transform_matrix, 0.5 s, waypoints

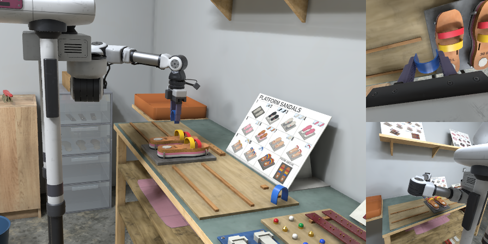R 620 119 133, 0 0 -100, 0 -100 0, 49. Base. Camera 50 -1341 508, 37 90 -25, 93 -37 6
matrix: 1.000 -0.001 0.000 0.620 -0.001 -1.000 0.003 0.119 0.000 -0.003 -1.000 0.133; gripper: 0.049
base: 0.000 0.000 0.000

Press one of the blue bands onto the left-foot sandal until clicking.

matrix: 1.000 -0.002 -0.003 0.587 -0.002 -1.000 -0.003 0.056 -0.003 0.003 -1.000 0.124; gripper: 0.040
